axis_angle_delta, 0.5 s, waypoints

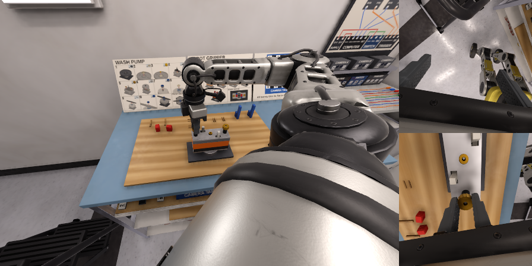R 340 -342 159, 0 0 -100, -84 54 0, 22. L 288 365 388, 0 0 -100, 0 -100 0, 110. Base. Head -51 45. Camera 92 -63 504, 45 -55 -70, -77 -63 0

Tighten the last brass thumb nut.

right position: 0.1 -0.1 0.1; rotation: 0.00 0.00 1.00 25.6; gripper: 3.7
left position: 0.0 0.0 0.0
